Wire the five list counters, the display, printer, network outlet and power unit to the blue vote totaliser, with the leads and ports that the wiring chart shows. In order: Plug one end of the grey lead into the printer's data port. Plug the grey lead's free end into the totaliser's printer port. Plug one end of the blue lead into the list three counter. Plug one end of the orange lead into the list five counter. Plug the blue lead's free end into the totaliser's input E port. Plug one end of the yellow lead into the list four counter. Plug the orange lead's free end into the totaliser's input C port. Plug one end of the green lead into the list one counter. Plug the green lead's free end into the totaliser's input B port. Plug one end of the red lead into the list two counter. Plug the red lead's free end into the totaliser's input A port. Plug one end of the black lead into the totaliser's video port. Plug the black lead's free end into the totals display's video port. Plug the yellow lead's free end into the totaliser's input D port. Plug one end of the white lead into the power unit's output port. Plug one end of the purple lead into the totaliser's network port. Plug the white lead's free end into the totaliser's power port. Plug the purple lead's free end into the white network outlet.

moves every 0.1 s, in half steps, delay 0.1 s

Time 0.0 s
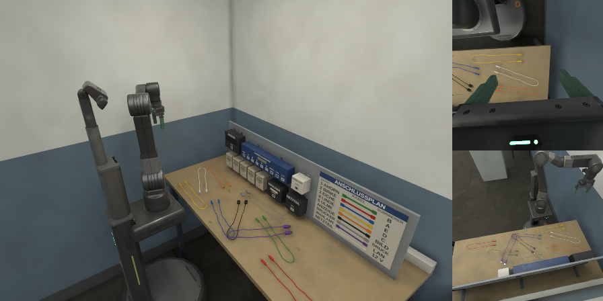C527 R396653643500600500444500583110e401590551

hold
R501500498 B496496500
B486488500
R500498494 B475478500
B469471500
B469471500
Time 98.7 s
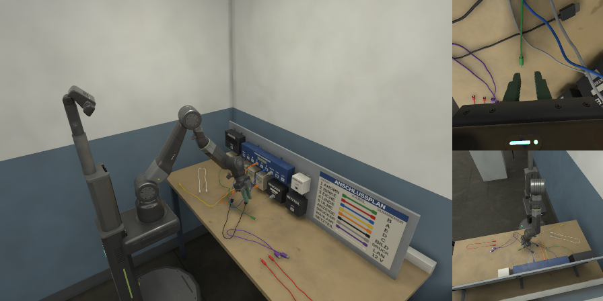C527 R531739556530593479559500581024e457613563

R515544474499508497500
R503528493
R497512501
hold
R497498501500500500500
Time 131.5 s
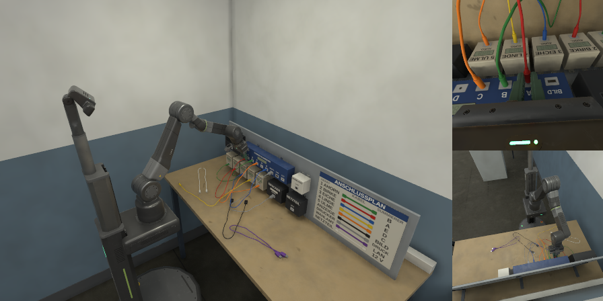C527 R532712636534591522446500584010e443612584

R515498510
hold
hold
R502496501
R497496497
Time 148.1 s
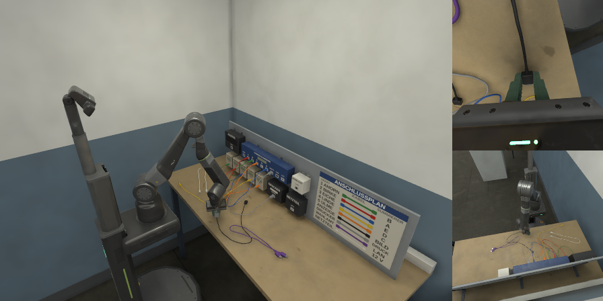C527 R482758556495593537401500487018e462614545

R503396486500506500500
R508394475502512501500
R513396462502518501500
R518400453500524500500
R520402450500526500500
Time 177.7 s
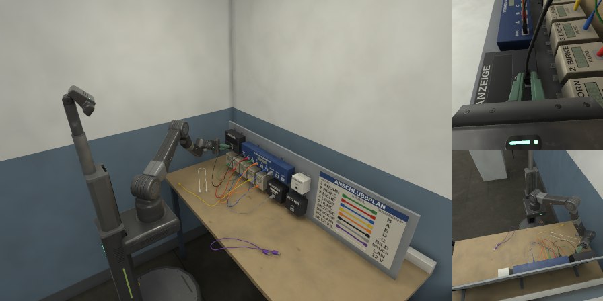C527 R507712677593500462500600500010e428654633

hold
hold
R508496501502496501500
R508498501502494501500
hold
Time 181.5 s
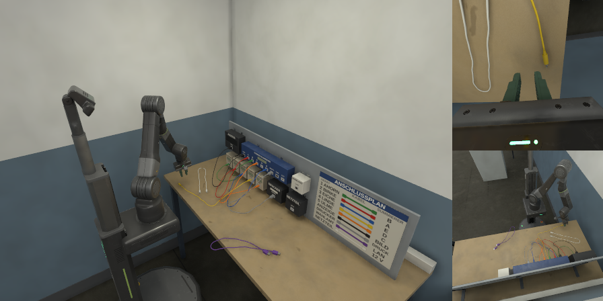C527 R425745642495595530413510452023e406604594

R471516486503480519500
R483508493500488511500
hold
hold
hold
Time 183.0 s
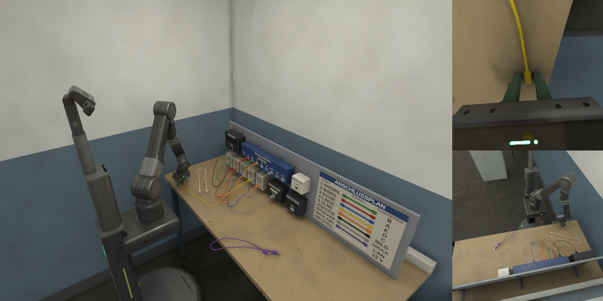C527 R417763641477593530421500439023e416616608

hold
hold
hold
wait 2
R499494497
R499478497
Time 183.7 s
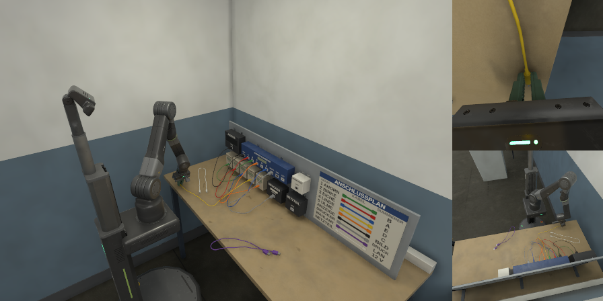C527 R417763640477593530421500439010e416616608

R501458498
R501428496500502500500
R505404493500504500500
R510392485500510500500
R518388477500518500500
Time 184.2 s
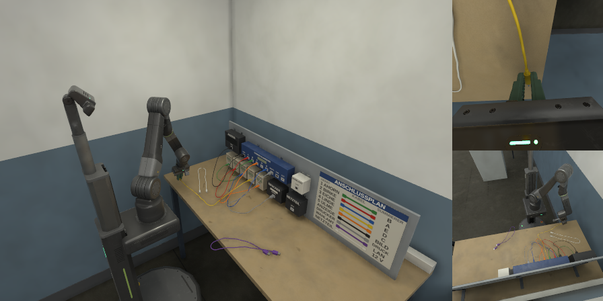C527 R418747640477593530420500440010e410606595

R524390471500526500500
R529394464500532500500
R539404462500536500500
R550414462500536500500
R561428464500536500500
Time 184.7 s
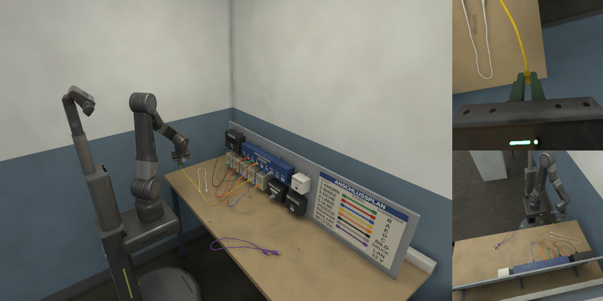C527 R425718632486592536407500463010e401592561

R573442467499538502500
R585458469497538501500
R596470469498538499500
R603484472501538498500
R612494473500536500500
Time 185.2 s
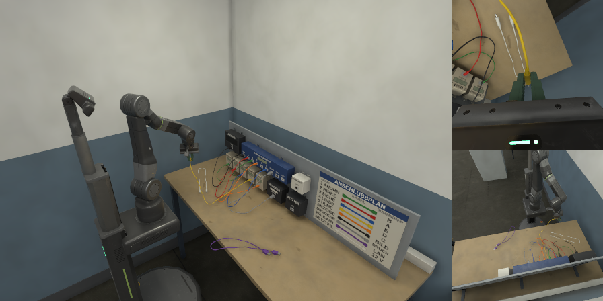C527 R446703622498592538400499498010e398590547

R618500473498536499500
R618502473498538499500
R616502473499538497500
R616502473501536498500
R618502473500536500500
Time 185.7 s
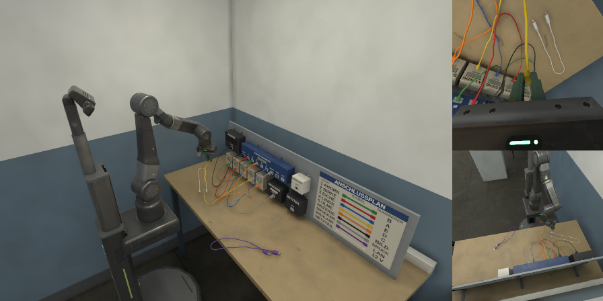C527 R477702613512593536406499533010e407591553

R618504473498538499500
R615504475498536499500
R615502475501536498500
R616502473501536498500
R616504473501536498500
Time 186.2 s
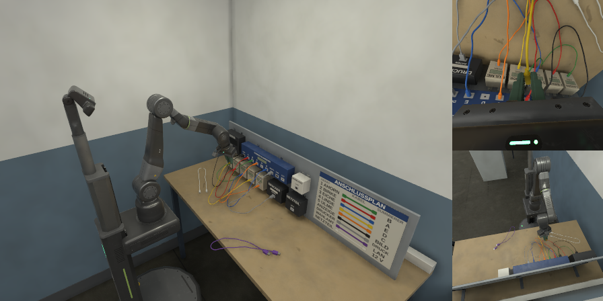C527 R512702604524593529425499566010e427597561

R612508478500534500500
R607516484498532499500
R587534498499522497500
R565548510501512498500
R544546515
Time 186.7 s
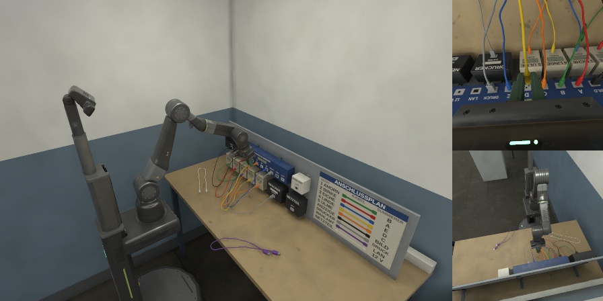C527 R538705600530593521444499583010e443604566

R525536514
R510518508
R500504504
R497500501
hold
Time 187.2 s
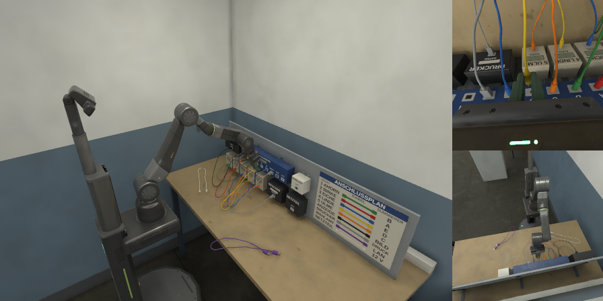C527 R545713603531593521446499584010e450610569

hold
hold
R496498500
hold
R497498501
hold
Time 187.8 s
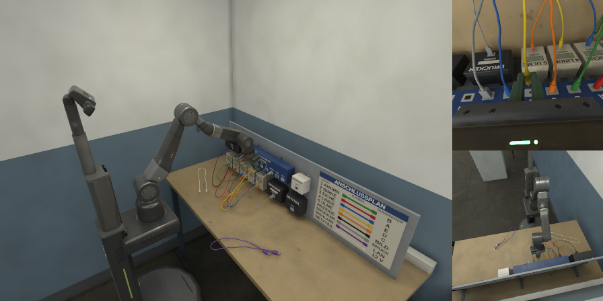C527 R545713603531593521446499584010e450610569

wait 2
R504496506
R513494511499502497500
R516494515
R518494514
R517498511
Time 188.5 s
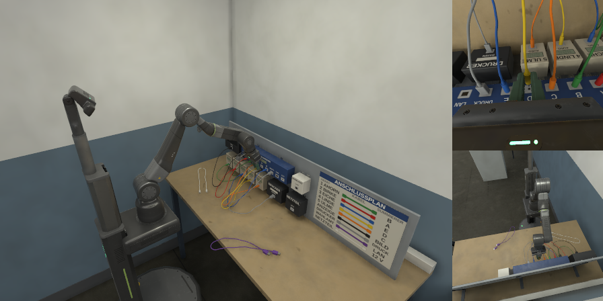C527 R548713605532593520447500585010e452611571

R517498511
R518500514
R518500514
R517500511
hold
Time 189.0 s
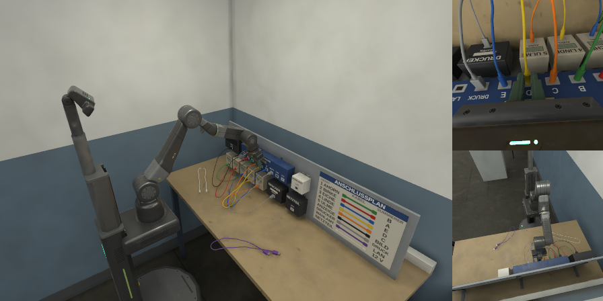C527 R551712608531593519447500585010e455614573

hold
R502500501
R496500499
R494500498
hold
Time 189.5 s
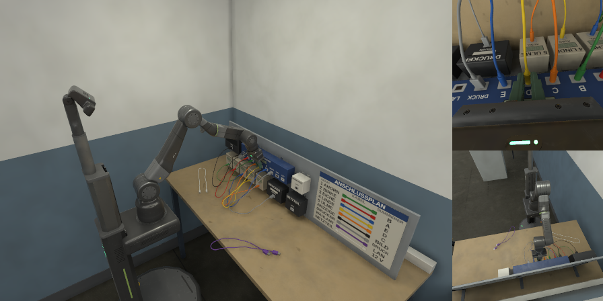C527 R551712608532592520447500585010e454614572

hold
R494500498500500500513
hold
hold
hold
R495488496
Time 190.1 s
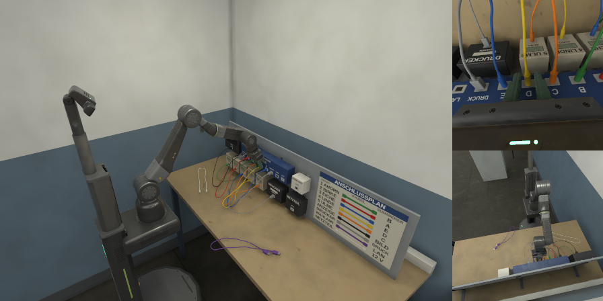C527 R551713607532592520447500585023e454613572

R490472494
R470462488500506500500
R445458482500516500500
R421480488500534500500
R409520503500554500500
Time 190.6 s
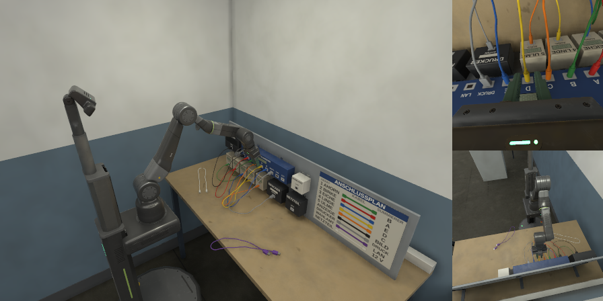C527 R544706605533592518452500588023e446608569

R406548515499566502500
R405556518499568502500
R404556516500570500500
R404556514501570498500
R404556514500570500500
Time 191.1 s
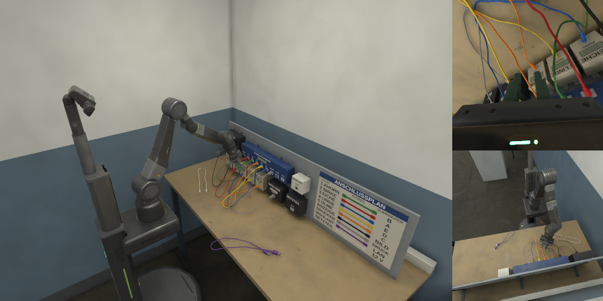C527 R516718609537593494516500599023e434605579

R404556516502570501500
R404554516502570501500
R404554514500570500500
R404556514500572500500
R404556516502570501500
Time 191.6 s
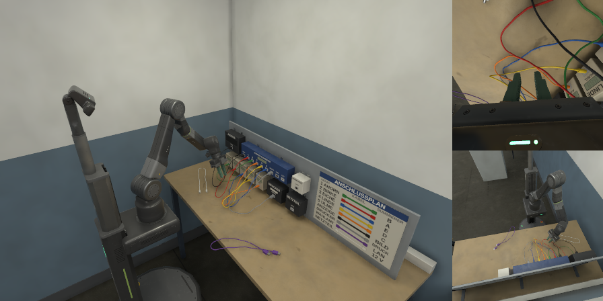C527 R492733614528592474569500572023e430609591

R406552515501566503500
R413548513501562503500
R429540511502552501500
R451528509502538501500
R473514504502522501500
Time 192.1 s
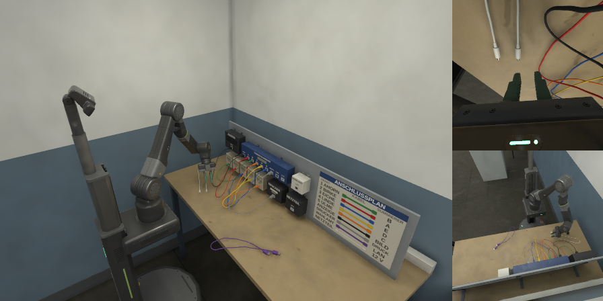C527 R467748619507592463598500518023e427617605

R489504500
hold
hold
hold
hold
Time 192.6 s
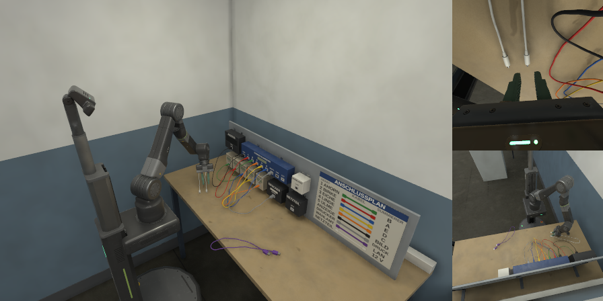C527 R465749619504593463599500511023e427617605

hold
R500500496
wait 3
R501514498500502500500
R501532498
R500546496
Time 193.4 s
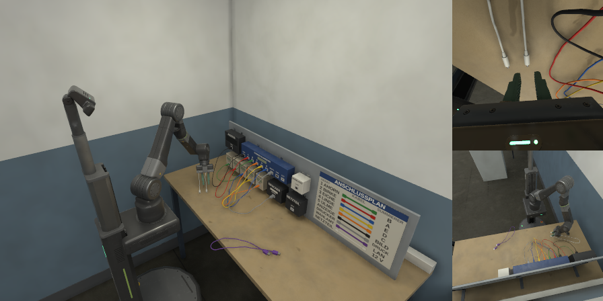C527 R465750619504593463599500511023e427618606

R500548496500502500500
R499540497
R498530499
R499514497
hold
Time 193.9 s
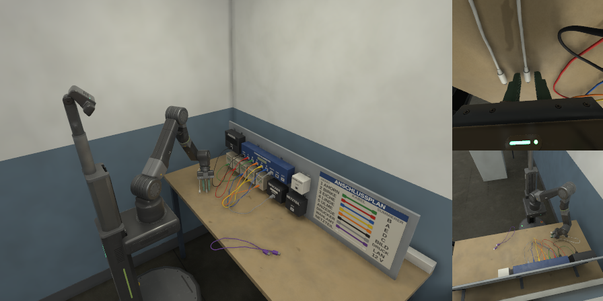C527 R465762619504593462600500510023e431626613

hold
hold
R499500497500500500476
hold
hold
hold
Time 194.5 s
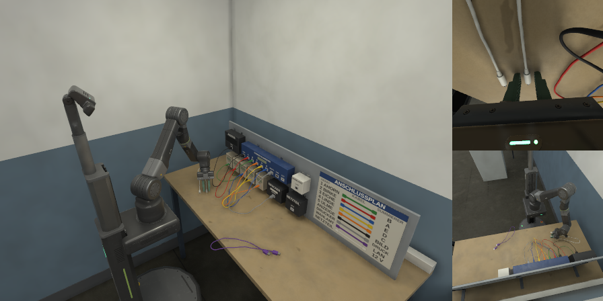C527 R465763619504593462600500510022e431627613

hold
hold
R501494498
R501478498
R499456497
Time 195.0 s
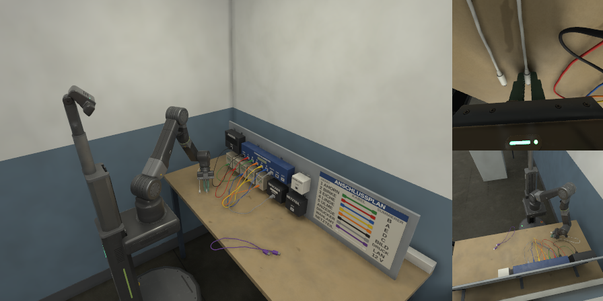C527 R465762619504593462600500510010e431626613

R500428496500498500500
R502404494499496502500
R504390489496492500500
R508384484494486500500
R513384479492480499500
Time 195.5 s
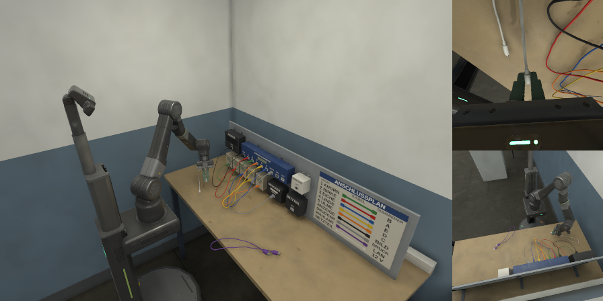C527 R466738617505592461599500515010e425613600

R517384474493478497500
R520384471491476496500
R521384469489472496500
R519386469489472496500
R518386471491472496500
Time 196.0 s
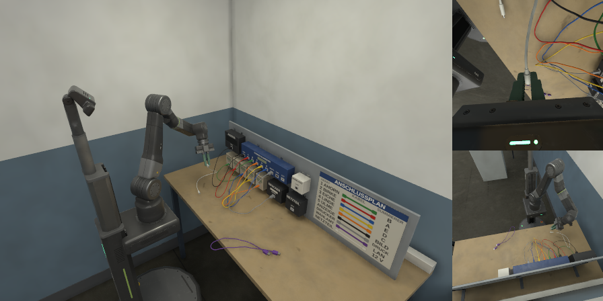C527 R471706610517589457593500537010e415600581

R520384471491472496500
R521386469490474494500
R522388466491472494500
R524392460491470494500
R529406447493468495500
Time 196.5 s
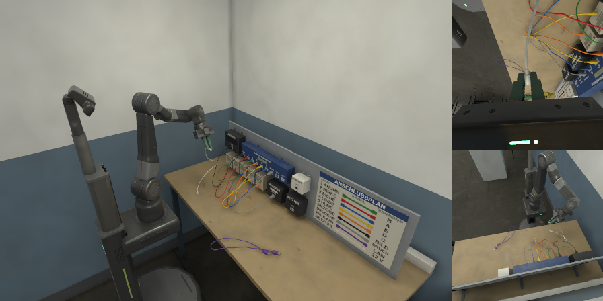C527 R476674602533584457579500561010e405592562

R536426435497466497500
R541458417500466500500
R545488408502466501500
R545516402503468503500
R543536401503470508500
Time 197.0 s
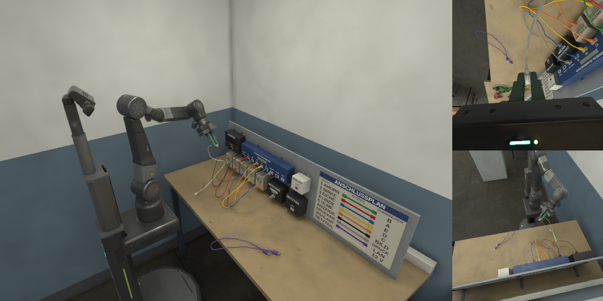C527 R487662580545584469556500583010e395589542

R544548404505472509500
R544552404505474509500
R543554403503476508500
R544554405503474510500
R549556410503474510500
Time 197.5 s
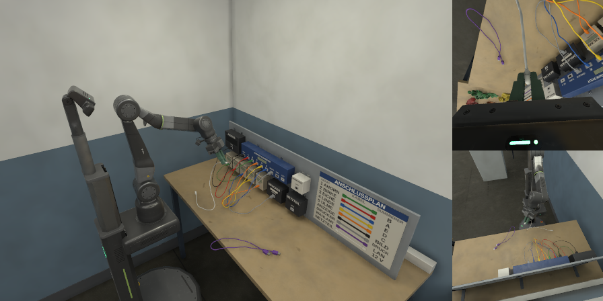C527 R500677550543589487529500596010e392589539

R555560416503474510500
R563566428501472509500
R572570442500470506500
R581574463500470504500
R587576481500472504500
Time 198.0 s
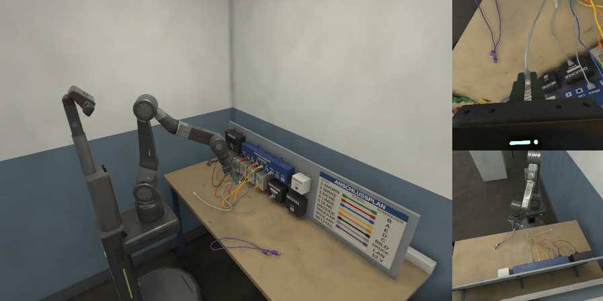C527 R515693533539592498505500600010e410591542

R589576498499472502500
R590574512500472500500
R591572519500474500500
R593572521500474500500
R592572523500474500500
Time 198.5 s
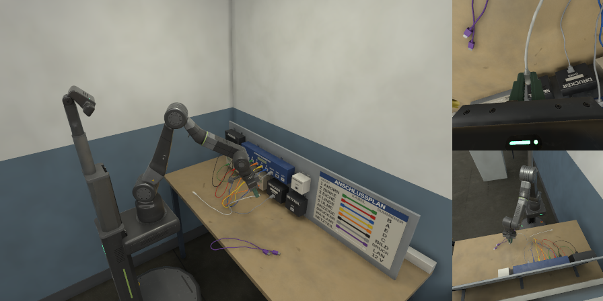C527 R541713533536593508478500598010e443601542

R589572524500474500500
R589572524500474500500
R589572524503474499500
R585572525503476499500
R576570526501480498500
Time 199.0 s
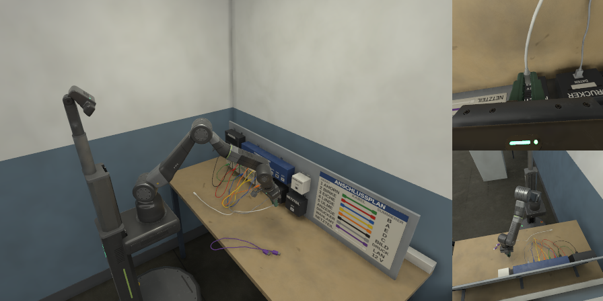C527 R566733538532593517454500589010e471622543

R564566529501488498500
R551562529500494500500
R535550525
R521536517
R509518510501500498500
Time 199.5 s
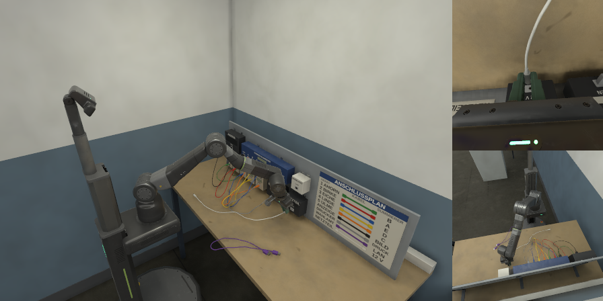C527 R582750545530593519447500585010e486642545

hold
hold
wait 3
R497498503
hold
R495496502
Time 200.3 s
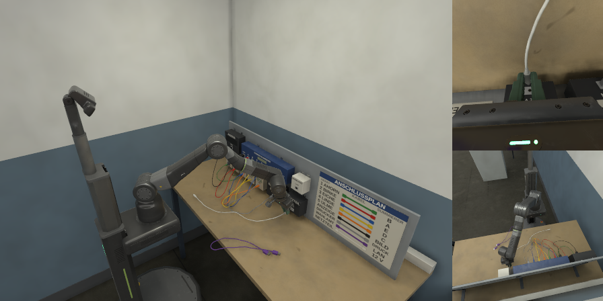C527 R582751546531593519447500585010e488644546

hold
hold
R507498505
R515498510500498500500
R518498514
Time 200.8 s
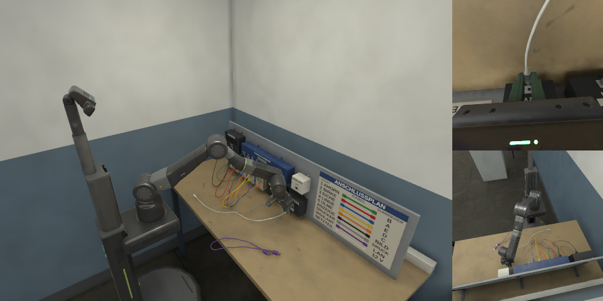C527 R584751546531593519446500584010e488644546

R516496513
R515496512
R513498511
R515498512
R518498514
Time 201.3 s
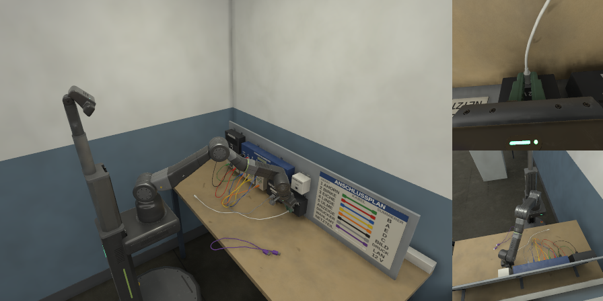C527 R588751549529594519446500584010e490649548

hold
hold
hold
R501496503
R496496499
R494496498
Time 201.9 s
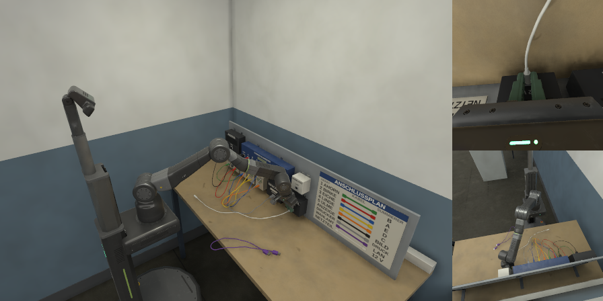C527 R589751550529594519446500584010e491650548

hold
hold
R496496500500500500518
hold
hold
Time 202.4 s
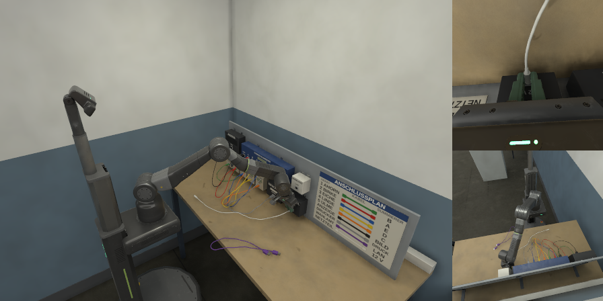C527 R589751550531593520446500584010e490649548

hold
hold
hold
R494490498
R488474493
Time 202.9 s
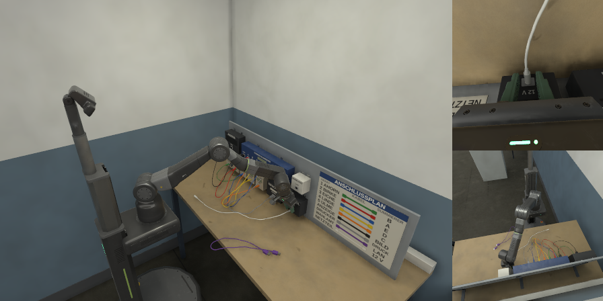C527 R588751550530593520446500584028e490648548

R474458479500504500500
R454448458500514500500
R441458436500528500500
R438486417500546500500
R440508407500558500500
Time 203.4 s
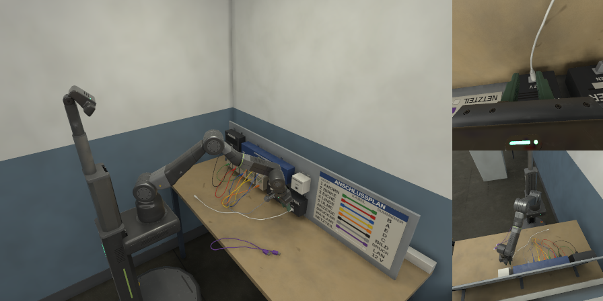C527 R579741541533593516456500590028e483636544

R439514405500560500500
R438512402500562500500
R438512402500562500500
R439514403498562499500
R439514403498562499500
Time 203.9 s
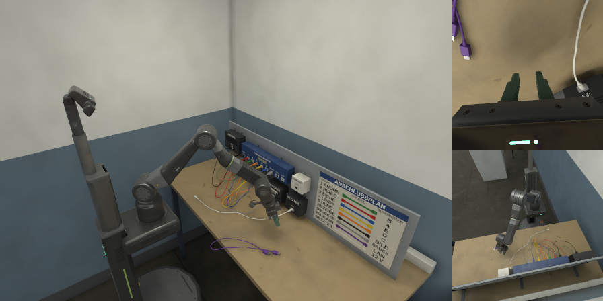C527 R562744514537593496512499599028e476627536

R440512406497560501500
R445512412497556501500
R455510429498546499500
R466506450500532500500
R479502470500520500500
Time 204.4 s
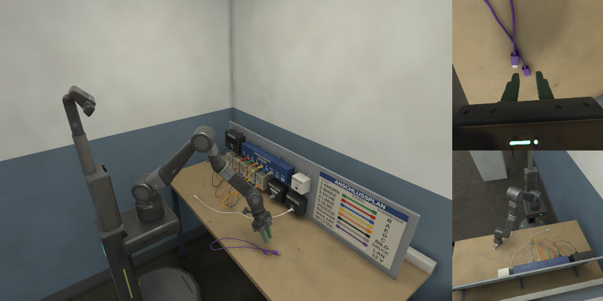C527 R547748490529593477561500579028e473625528

R492500488
R496500499
hold
hold
R497520501500502500493
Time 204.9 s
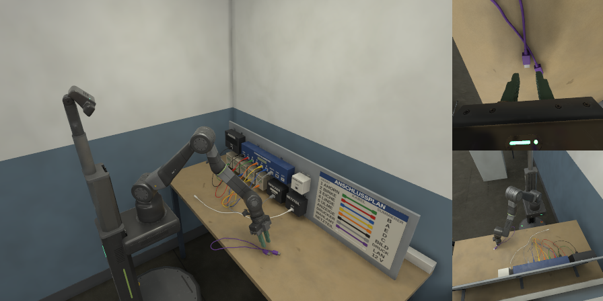C527 R545749486527593475568500573028e473626526

R496540500498504499500
R496548500498504499500
R497544501
R497536501
R497526501
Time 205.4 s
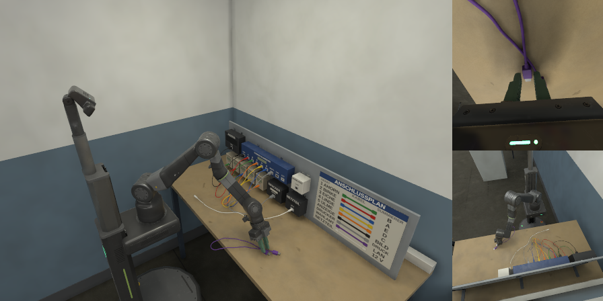C527 R544760486526593474570501572021e478632525

R497514501
hold
hold
R498504499500500500479
hold
hold
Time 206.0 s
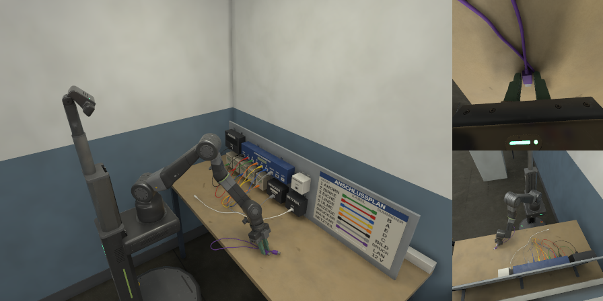C527 R544762486527593474570500572021e480634524

hold
hold
hold
R496486499
R496462500
R498426506500498500500
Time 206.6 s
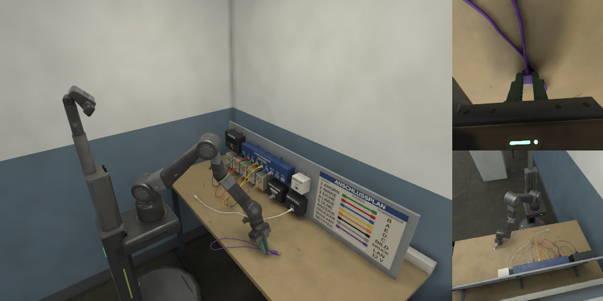C527 R545760486527593474570500572015e479633525

R499402514500494500500
R501400537500484500500
R505412558500474500500
R506432573499468502500
R506450578501464503500
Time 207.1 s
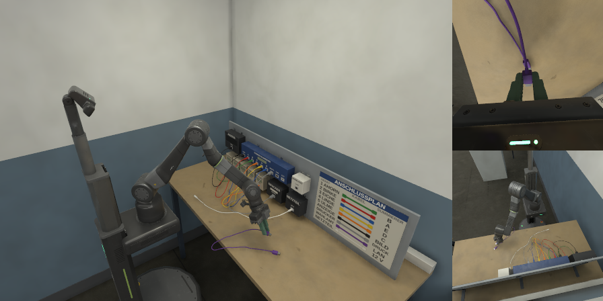C527 R546736496531592478558500581015e467619531

R507460580502462501500
R507462580500462500500
R504460581500464500500
R504460581502464501500
R505460579502462501500
